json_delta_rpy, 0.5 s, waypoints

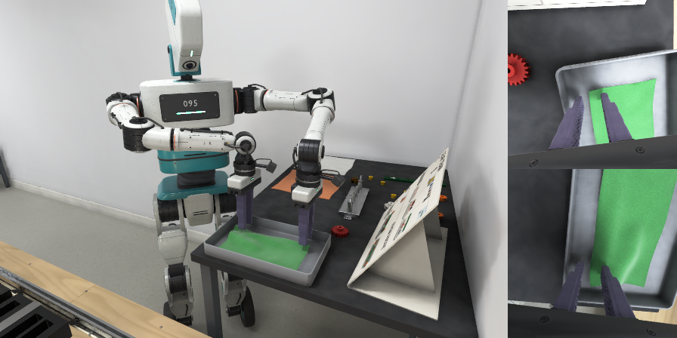R 420 120 38, 4 -4 -100, 73 -68 5, 30. L 556 266 38, 4 -4 -100, 73 -68 5, 30. Base. Camera 1258 -59 538, -91 23 -35, 26 97 -3

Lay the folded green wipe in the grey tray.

{"right": {"position": {"x": -1.1, "y": 1.1, "z": -18.8}, "rotation": {"roll": -0.4, "pitch": -0.7, "yaw": 0.1}}, "left": {"position": {"x": -1.3, "y": -1.9, "z": -18.4}, "rotation": {"roll": -0.7, "pitch": -0.7, "yaw": 0.1}}}
